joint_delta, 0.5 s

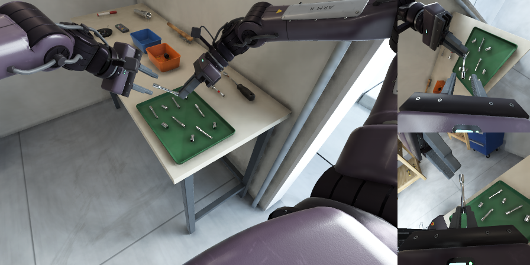R joints -42 118 26 94 -23 51 85, 549 -275 191, 18 72 -67, 86 -45 -25, 11. L joints 113 4 -111 72 -30 27 25, 581 -193 239, 14 -66 -74, -38 65 -66, 36. Torso joints 722. Camera 121 -46 579, 54 -36 -76, -55 -83 0

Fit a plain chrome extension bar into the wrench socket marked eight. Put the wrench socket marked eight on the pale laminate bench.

R565467422511427424482489 L535570509551479525487500
